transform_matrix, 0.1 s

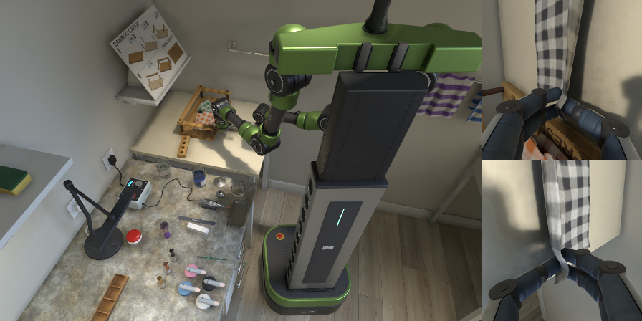R 471 244 29, 66 -18 -73, 71 -20 68, 0, tips 0 -10 143, 12 6 145, -12 6 145. L 528 445 30, 66 -18 -73, -70 20 -68, 0, tips 0 6 143, 12 -8 146, -12 -7 145. Base. Camera -855 403 1219, 68 -2 -73, -2 -100 0
right matrix: 0.267 0.707 0.655 0.471 0.964 -0.197 -0.180 0.244 0.002 0.680 -0.734 0.029; gripper: 0.000; thumb: 0.000 -0.010 0.143; index: 0.012 0.006 0.145; middle: -0.012 0.006 0.145
left matrix: -0.268 -0.703 0.659 0.528 -0.963 0.197 -0.182 0.445 -0.001 -0.683 -0.730 0.030; gripper: 0.000; thumb: 0.000 0.006 0.143; index: 0.012 -0.008 0.146; middle: -0.012 -0.007 0.145
base: 0.000 0.000 0.000

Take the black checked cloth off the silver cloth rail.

right matrix: 0.266 0.707 0.656 0.468 0.964 -0.197 -0.179 0.245 0.002 0.680 -0.734 0.033; gripper: 0.009; thumb: 0.000 -0.016 0.145; index: 0.012 0.015 0.146; middle: -0.012 0.014 0.146
left matrix: -0.268 -0.703 0.659 0.525 -0.963 0.197 -0.182 0.447 -0.001 -0.683 -0.730 0.033; gripper: 0.008; thumb: 0.000 0.016 0.145; index: 0.012 -0.015 0.147; middle: -0.012 -0.015 0.146
